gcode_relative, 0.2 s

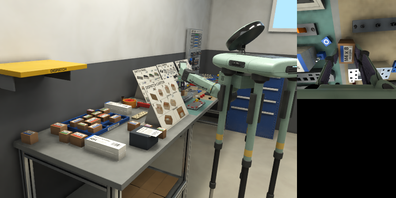R 880 -33 49, 0 0 -100, 54 -84 0, 41. Base. Camera -1014 1200 553, 87 -41 -26, -42 -91 4

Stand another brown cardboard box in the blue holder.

G91 G1 X-0.1 Y0.1 Z18.7 A0.0 B0.0 C0.0 S32.6
